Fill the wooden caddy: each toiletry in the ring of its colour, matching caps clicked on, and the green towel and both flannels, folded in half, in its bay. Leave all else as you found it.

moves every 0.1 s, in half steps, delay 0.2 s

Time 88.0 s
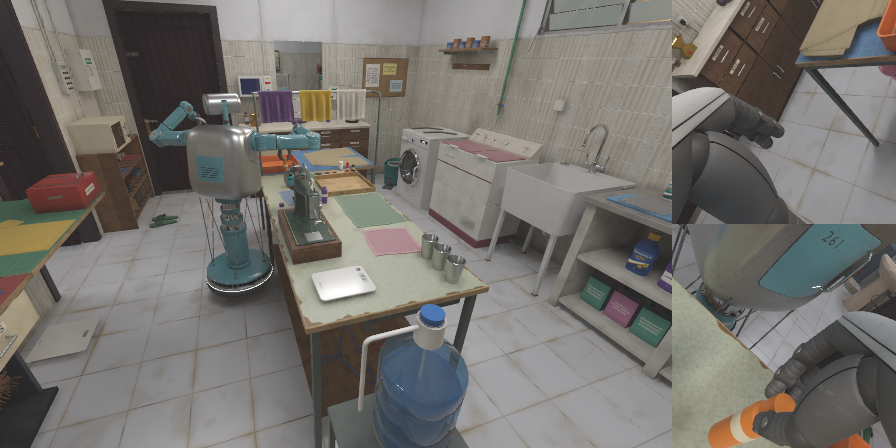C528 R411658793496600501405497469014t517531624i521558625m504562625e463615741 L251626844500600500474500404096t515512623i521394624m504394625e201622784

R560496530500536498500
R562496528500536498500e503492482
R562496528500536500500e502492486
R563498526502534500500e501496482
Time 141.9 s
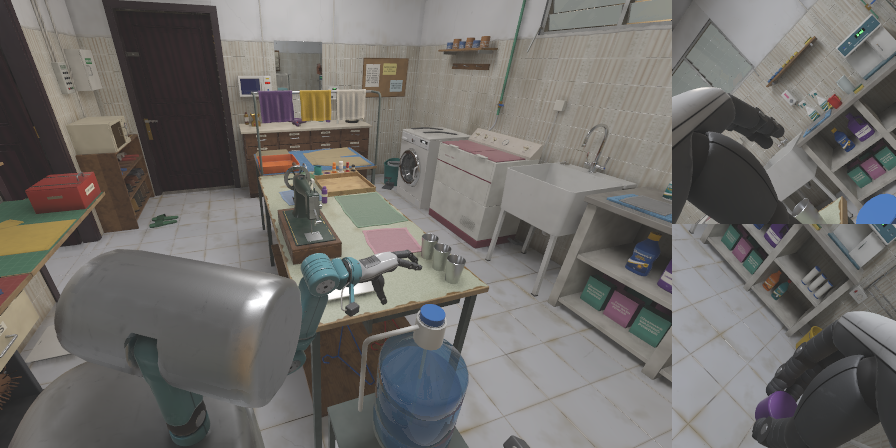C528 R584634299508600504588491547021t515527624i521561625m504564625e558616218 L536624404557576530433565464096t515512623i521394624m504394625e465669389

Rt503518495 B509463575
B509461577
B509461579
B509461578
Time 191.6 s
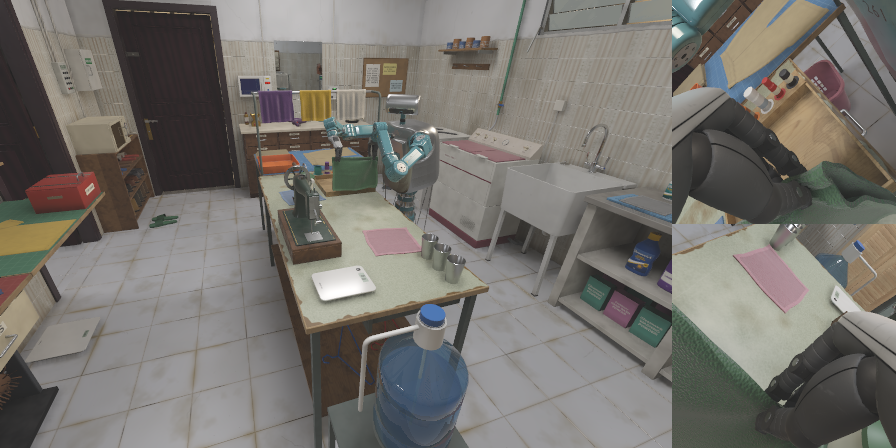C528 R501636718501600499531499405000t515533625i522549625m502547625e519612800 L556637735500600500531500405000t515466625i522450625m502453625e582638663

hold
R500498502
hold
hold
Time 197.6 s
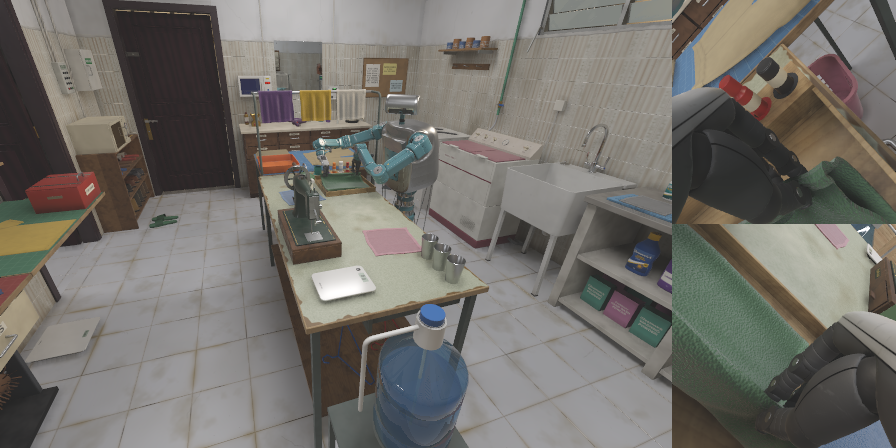C528 R481682775500600500531500405000t515533625i522549625m502547625e518641848 L535682793500600500530500405000t515466625i522450625m502453625e566656706

R492530527 L492530525e490488513
R495520515 L495518517e493492507
R497508506 L497508508e495496503
Le500498500
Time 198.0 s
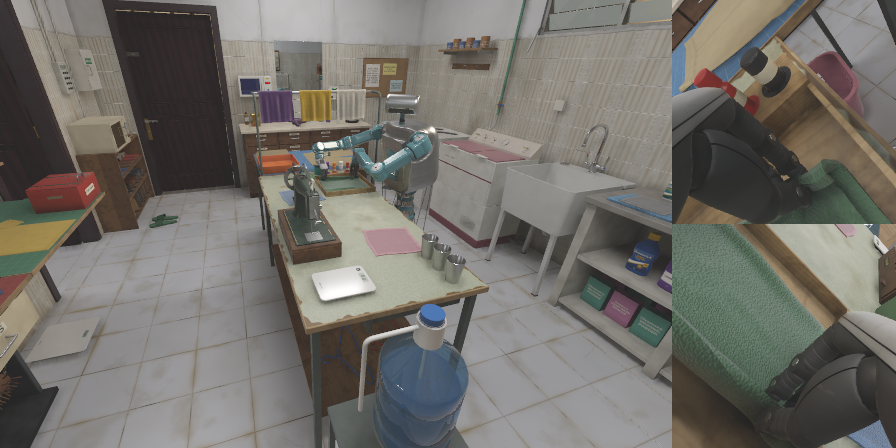C528 R478690782500600500531500405000t515533625i522549625m502547625e520643851 L533690800500600500530500405000t515466625i522450625m502453625e564654710

hold
hold
L500502500
hold
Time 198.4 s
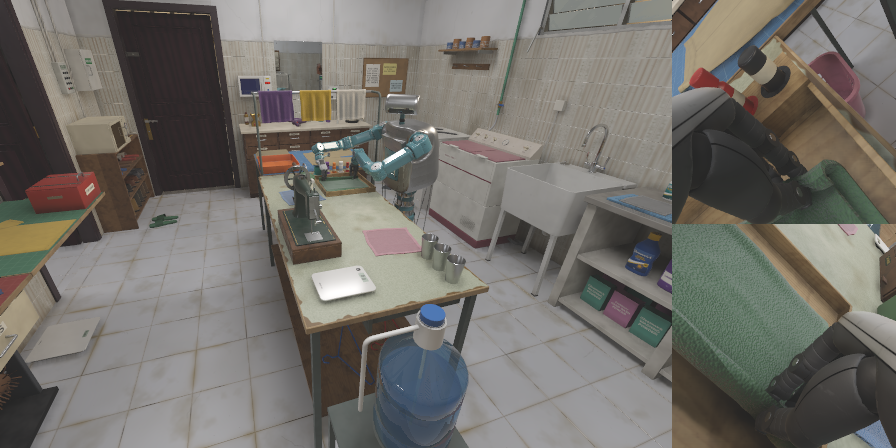C528 R478691783500600500531500405000t515533625i522549625m502547625e520643851 L532691801500600500530500405000t515466625i522451625m502453625e563653711

R500500500498500500500t503528489i497484492m502494496 Lt503472488i497517492m502505496
Rt501509496i499503499m501508500 L500502498t501491496i499498499m501491500e495494495
Rt500486500i500526502m501528501 L500500500t500514500i500476501m500473502e493486493
R499500504t499477500i500530501m500528501 L497498504t500523500i500470500m500472501e490484496
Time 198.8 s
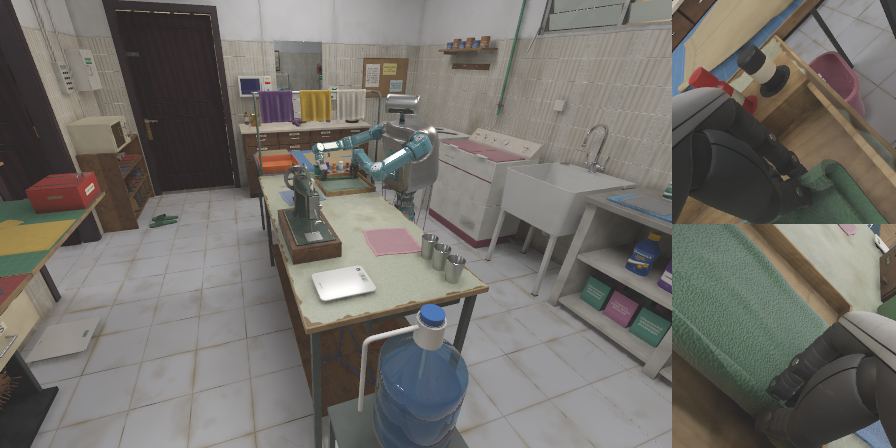C528 R478691783500600500531500405000t515533625i522549625m502547625e520644851 L532691801500600500530500405000t515466625i522450625m502452625e563653711

R499498506t500474500i499527499m502522499 L497498506t500527500i499475499m502479500e492484501
R499498508t500486499m501513499 L497498506t500514500i499485499m502487499e492484501
R497496508t500496500i499505499 L497496506i499495499e492482501
R497496508i500501500 L499496508t500499500i500498500e489484502
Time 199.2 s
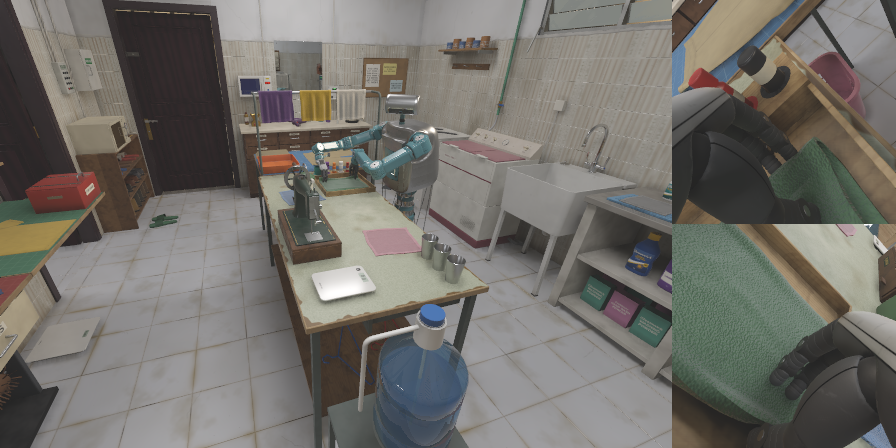C528 R478691784500600500531500405046t515516625i522577626m503575626e520644852 L532691801500600500531500405045t515484625i522423626m503425626e561650710

R497496506 L499494508m500499500e491486503
R497494506 L499494508
R499490506 L499492506
R499488508 L497490506
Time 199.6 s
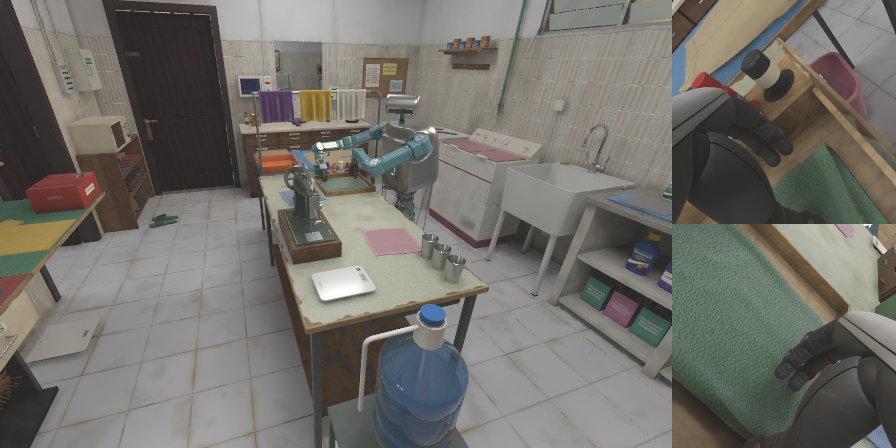C528 R477691785500600500531500405056t515511625i521582625m504582625e520643853 L532691803500600500531500405055t515488625i521418625m504418625e559647711

R497484506 L497484506e493484503
R497476506 L497476506e486468500
R499464504 L499464504e484462497
R500454502 L500454502e485458495
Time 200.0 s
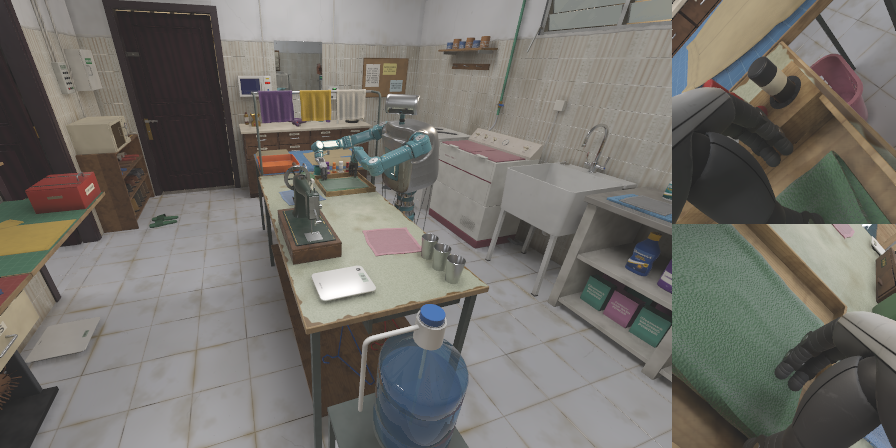C528 R477688787500600500531500405056t515511625i521582625m504582625e520642854 L531688804500600500531500405055t515488624i521418625m504418625e558645712

R500446498 L500446498e483446493
R501442494 L503442494e485448490
R503448492 L503448492e492458489
R503458492 L503456492e492454489
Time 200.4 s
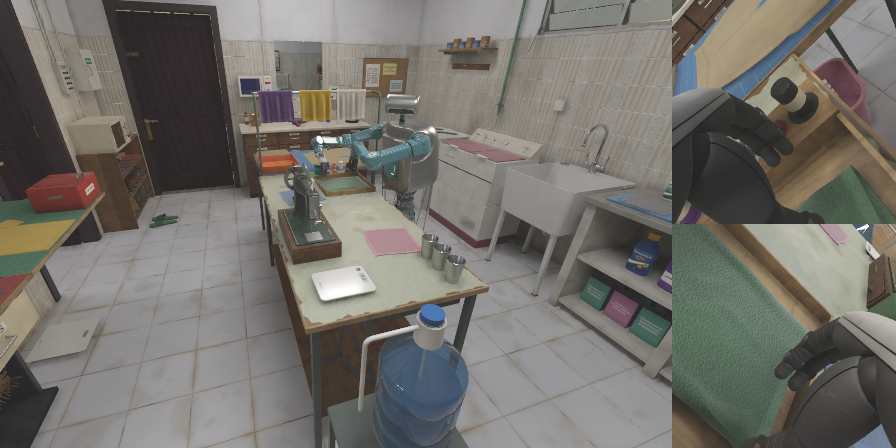C528 R477678787500600500531500405056t515511625i521582625m504582625e519638855 L531679804500600500530500405055t515488624i521418625m504418625e555635711

R503472494 L501472494e493460491
R501488496 L500488498
hold
hold
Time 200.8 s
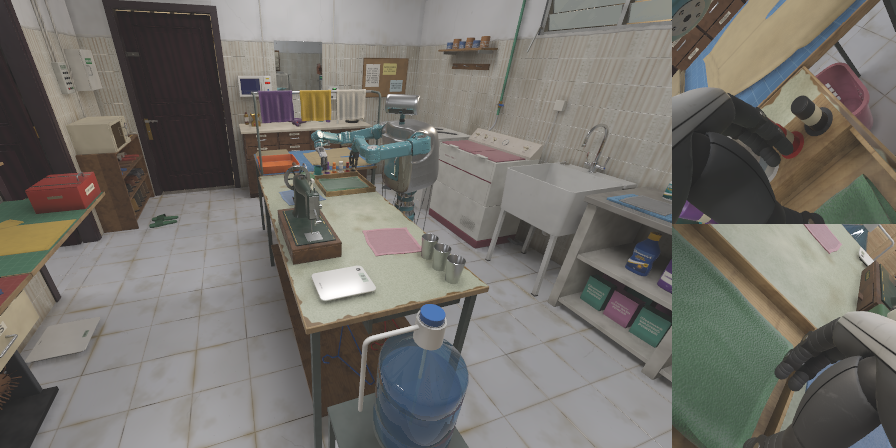C528 R477669785500600500531500405056t515511625i521582625m504582625e518635854 L532669803500600500531500405055t515488624i521418625m504418625e553625709

hold
R496494497500504500500 L495494481500492500500
R491484490500512500500 L488486460500486500500
R486476484500520500500 L480478436500478500500
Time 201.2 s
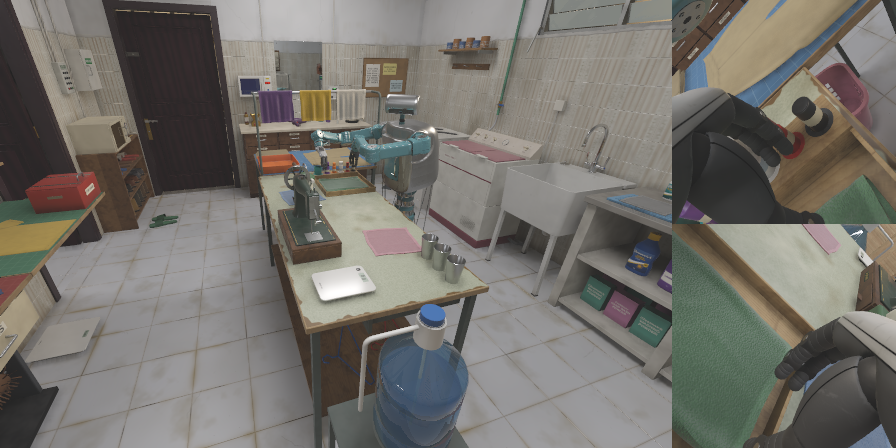C528 R477669785500600500530500404056t515511625i521582625m504582625e518634854 L531669802500600500533500405055t515488624i521418625m504418625e553625708

R483470479500526500500 L474474421500472500500
R481470479500528500500e495480495 L469474414500470500500
R480470476500528500500 L467474414500470500500
R480472476500528500500 L463474415500468500500
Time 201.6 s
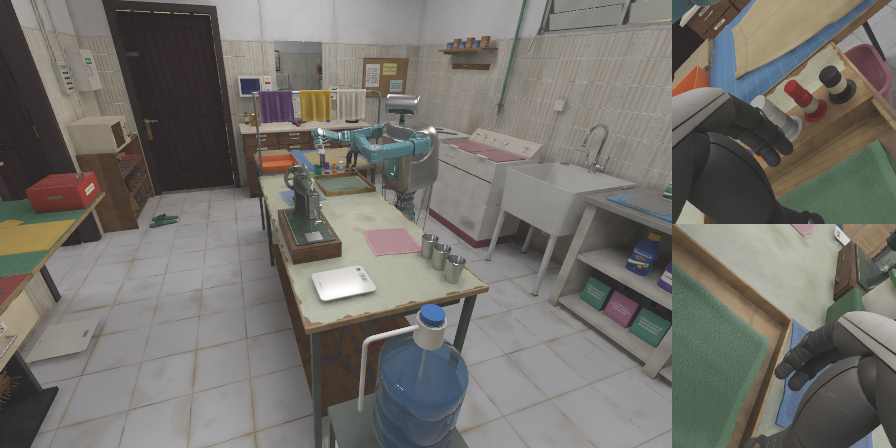C528 R474663782500600500515500401056t515511625i521582625m504582625e517633853 L527664788500600500547500412055t515488624i521418625m504418625e555623698

R478476476500528500500 L461476415500468500500
R478480476500528502500 L459478416500468498500
R478482474500528502500 L457478418498468498500e521480459
R476484474500528500500 L452480419498466500500e520478465
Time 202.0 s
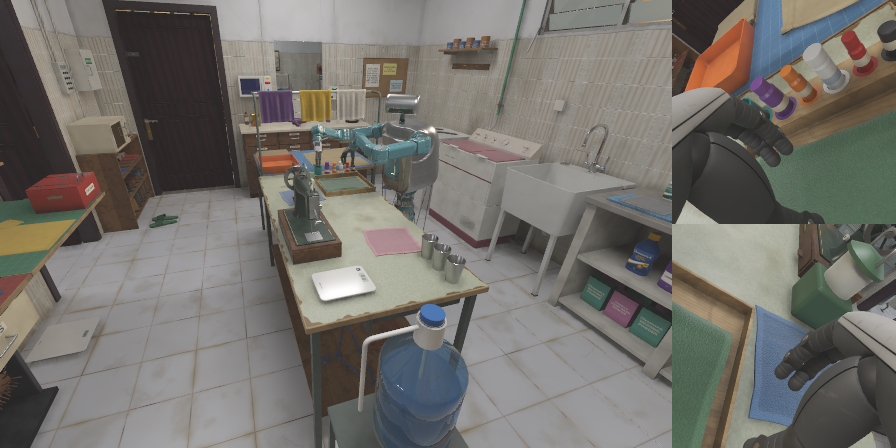C528 R469658777500600500494500400056t515511625i521582625m504582625e515629850 L519659770500600501567501425055t515488624i521418625m504418625e560620685

R474486473500528500500 L450484421500466500500
R474486471500528502500 L446486420500466500500
R474488471500526500500 L444488422498466500500
R472486471500526500500 L439486425498466502500
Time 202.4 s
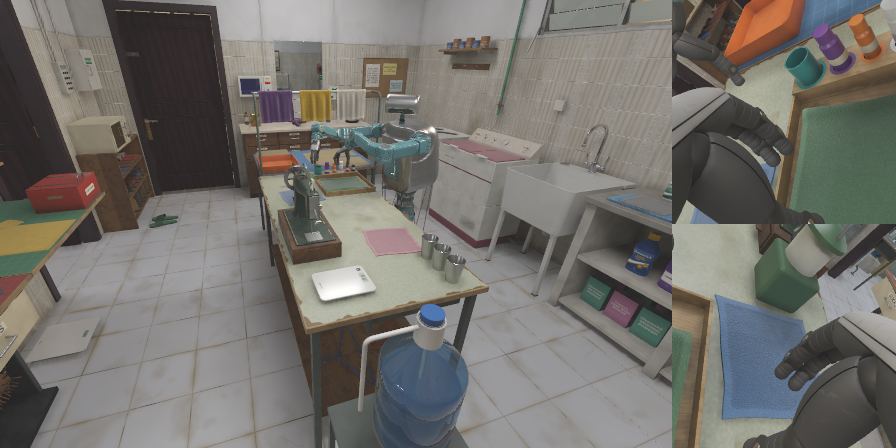C528 R464654771500600500473500404056t515511625i521582625m504582625e514626846 L508655752500600501583500444055t515488624i521418625m504418625e565617677

R472488471500528502500 L439486429500466502500
R472490471500528502500 L436488431500466500500
R470490471500528500500 L434490433500466500500e492484509
R468490471500528500500 L431492436500464502500
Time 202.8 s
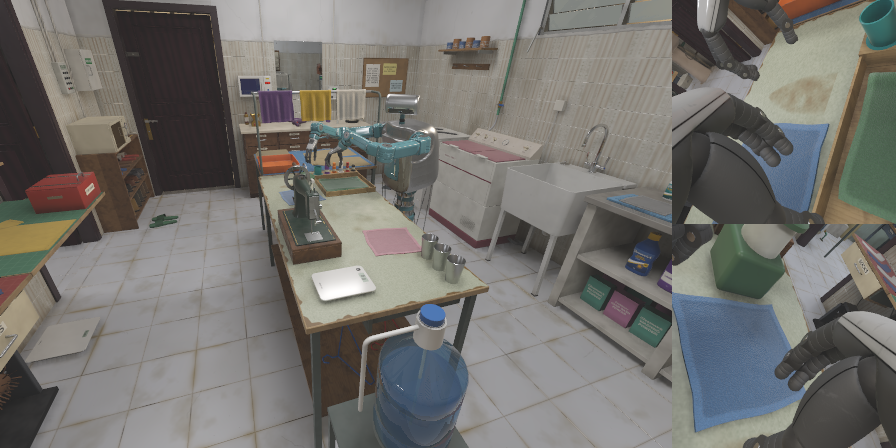C528 R458652765500600500454500411056t515511625i521582625m504582625e513624839 L495652736500600501595500467055t515488624i521418625m504418625e566615674

R470492471500528502500 L429492440498464502500
R471494469500528502500 L428494442498466502500
R469494469500528502500 L426494443500466502500
R469496469500528502500 L424494445500466502500
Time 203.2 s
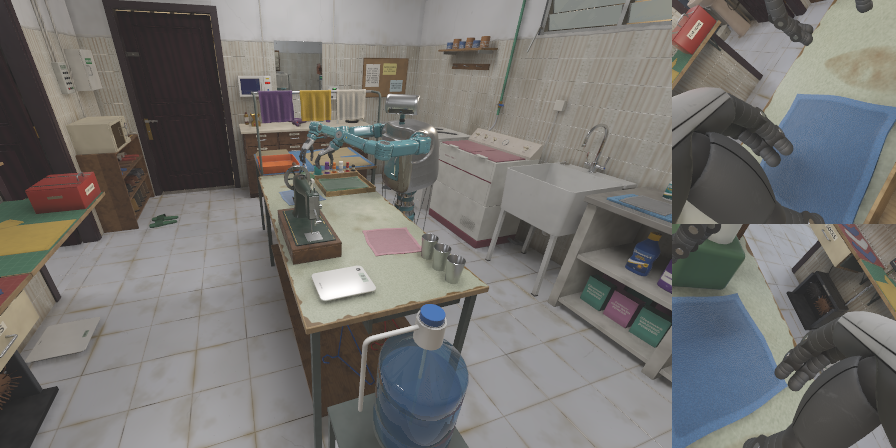C528 R452650758500600500437500423056t515511625i521582625m504582625e512620831 L480650723500600500600500493055t515488624i521418625m504418625e564612678

R471498469500526500500 L427496452498468502500
R478498476500520500500 L445498465498474502500
R484498485500514502500 L465500478500484502500
L483500491500492502500
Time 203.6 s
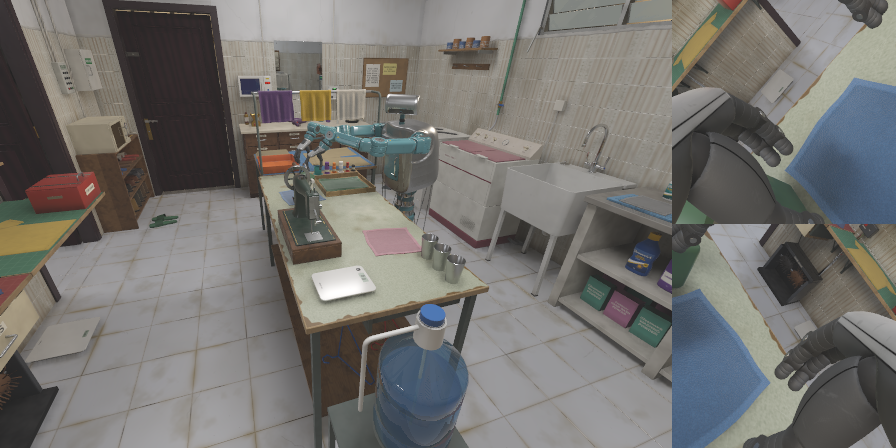C528 R445649752501600500423500437056t515511625i521582625m504582625e513616819 L465649712501600500599499517055t515488624i521418625m504418625e558611689

L494500499
R500500500
hold
R500502498 L500502500
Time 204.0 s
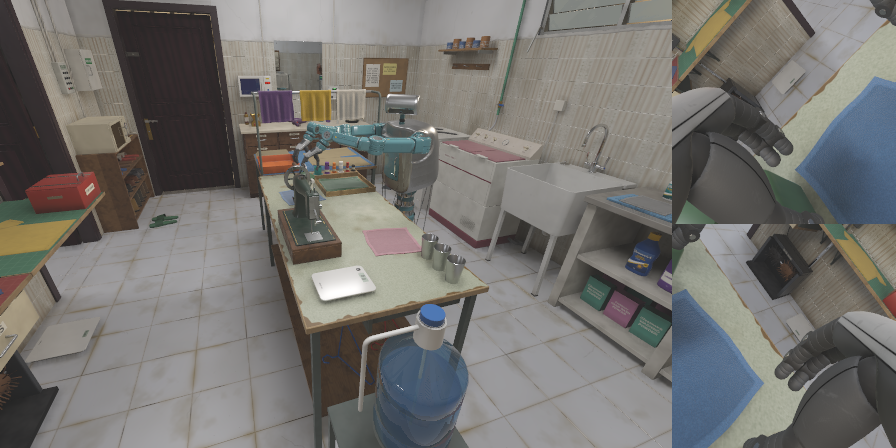C528 R443649751500600500420500440056t515511625i521582625m504582625e514615815 L461649710500600500597500523055t515488624i521418625m504418625e555610696

R500512498e499512496 L498512500e496516501
R498528500500500498500e494538497 L498528500e492544499
R498544500e490562498 L498546502500500498500e489566492
R496554499e488574502 L496554499e490576488
R498546500e485566504 L498546500e490570488
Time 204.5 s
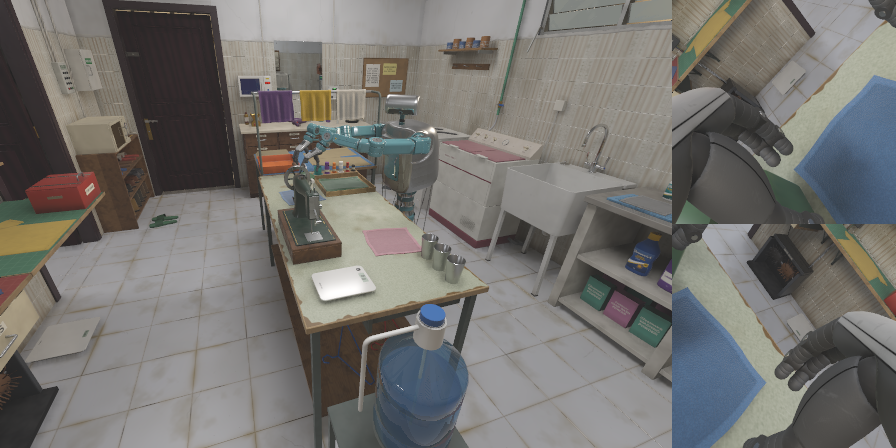C528 R444652751500600500420500440056t515511625i521582625m504582625e513618814 L461652710500600500597500523055t515488624i521418625m504418625e555614696

R500538500e487560504 L500538500e490562488
R500536500e488558502 L500536500e490558488
R500540500e488558502 L500538498e490560488
R500536500e488556502 L500536500e489560490
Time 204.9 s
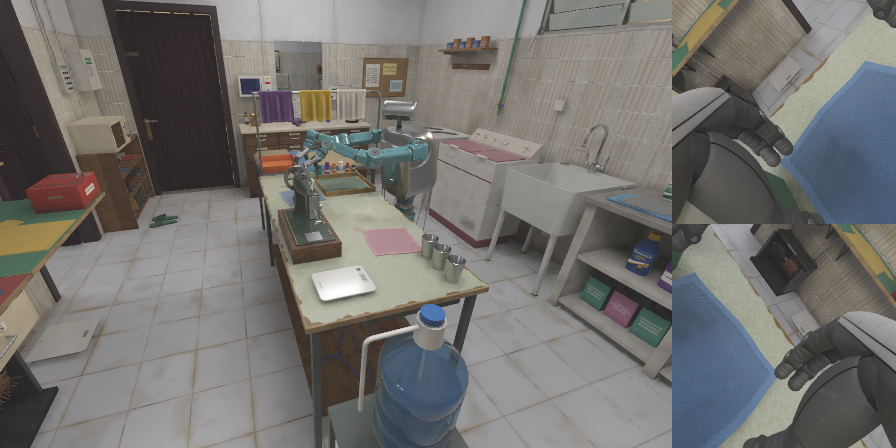C528 R443663751500600500420500440056t515511625i521582625m504582625e510636815 L461663710500600500597500523055t515488624i521418625m504418625e552632692

R500534500e488556500 L500534500e489560492
R502534500e488560498 L502536500e489564494
R502532500e488560496 L502532500e488564496
R502518500e487552494 L502518502e486556500
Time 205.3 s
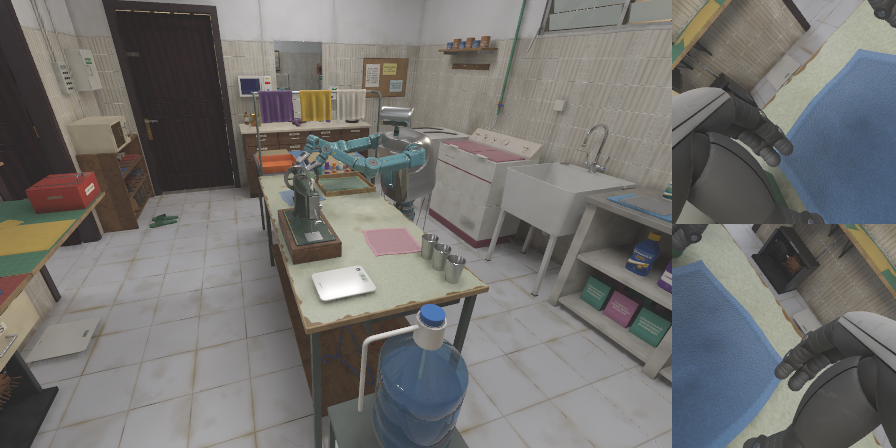C528 R443670750500600500420500440056t515511625i521582625m504582625e508646816 L461670710500600501597500523055t515488624i521418625m504418625e550642691

R502502500e493528493 L502502502e491534507
hold
R502496500500500502500
hold
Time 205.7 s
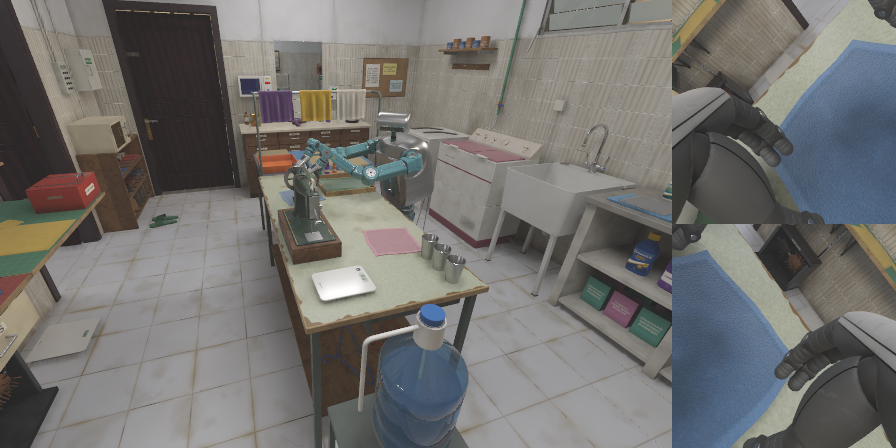C528 R443675751501600500420500440056t515511625i521582625m504582625e506656815 L461675710500600501597499523055t515488624i521418625m504418625e548654691

L498506500500500500500
hold
Re494484513
Re490470527 L500500500
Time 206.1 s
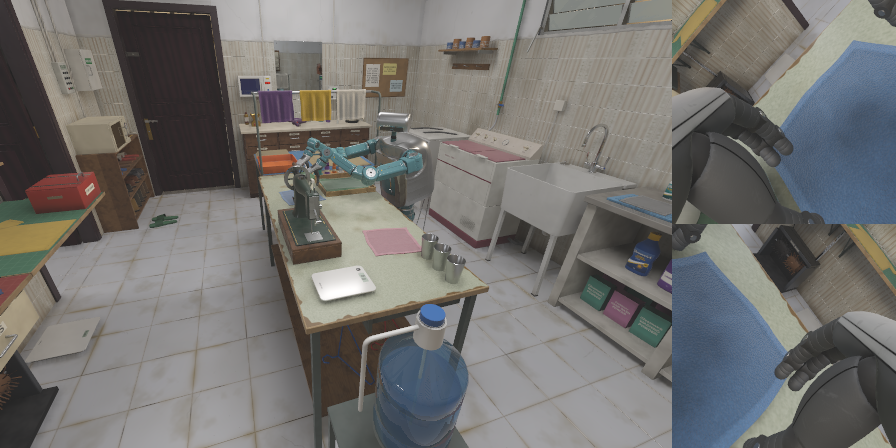C528 R443674751500600500420499440056t515511625i521582625m504582625e506656815 L461674710500600500597500523055t515488624i521418625m504418625e548654691

Re487464528
R500500500e490464527
Re490462523
Re493460521
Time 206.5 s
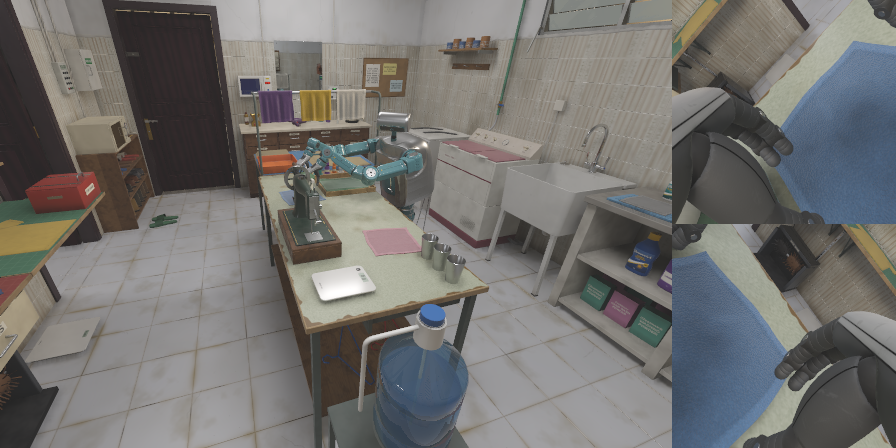C528 R443674751500600500420500440056t515511625i521582625m504582625e504649820 L461674710500600500597500523055t515488624i521418625m504418625e548654691

Re495460519
Re497460518
Re498458512
Re499458508
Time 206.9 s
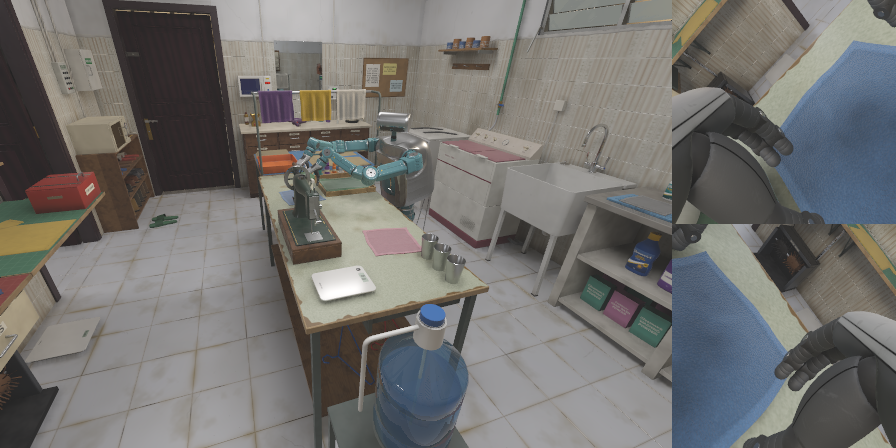C528 R443674751500600500420500440056t515511625i521582625m504582625e503643824 L461674710500600500597500523055t515488624i521418625m504418625e548654691

hold
hold
hold
hold
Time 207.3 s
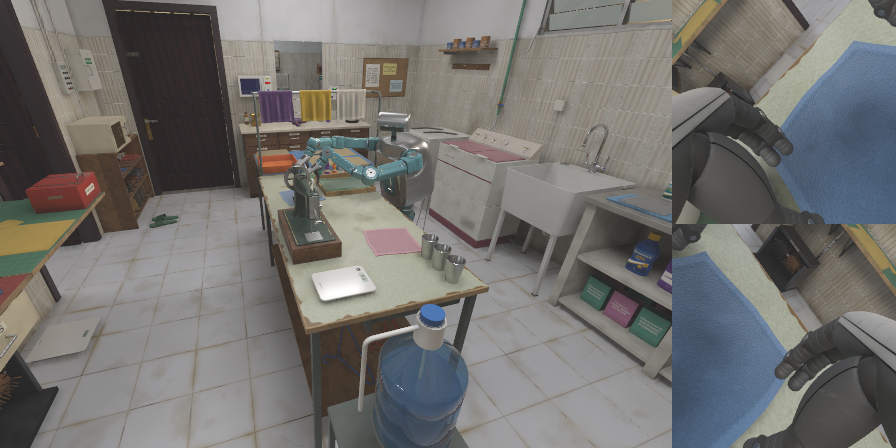C528 R443674751500600500420500440056t515511625i521582625m504582625e503635826 L461674710500600500597500523055t515488624i521418625m504418625e548654691

R496510497 L494510497
R489522494 L489520492
R482536487502502500500 L484534489
R478542484 L480542487500498502500
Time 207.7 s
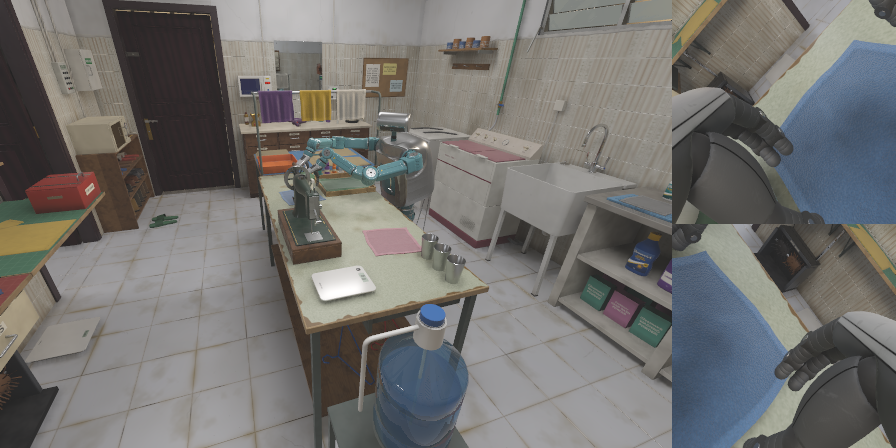C528 R443675750500600500420499440056t515511625i521582625m504582625e503636825 L461676709500600500597500523055t515488624i521418625m504418625e548654691

R477546482500502500500 L478546484
R476546484500504500500 L478548484498498500500
R476546484500504500500 L478548484
R476544484 L478544486
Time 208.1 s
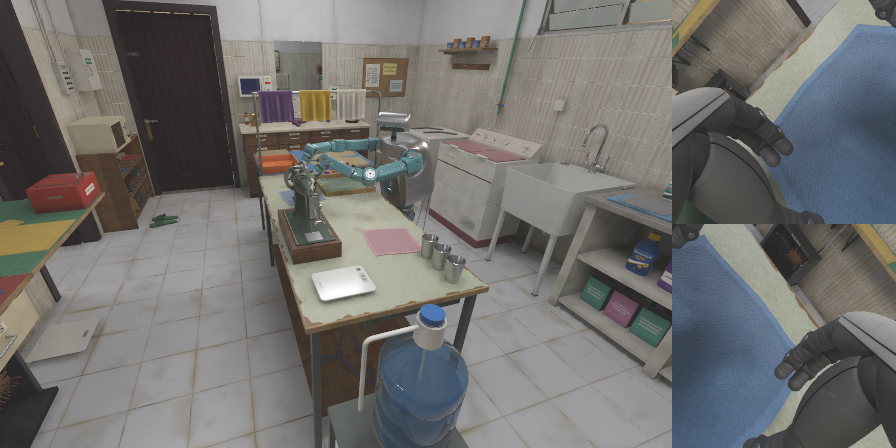C528 R438685747500600500419500441056t515511625i521582625m504582625e503640819 L456684706500600500597500523055t515488624i521418625m504418625e548656693

R482534487 L484532489500498502500
R489522492500502500500 L491520492
R496510497 L496510497
hold
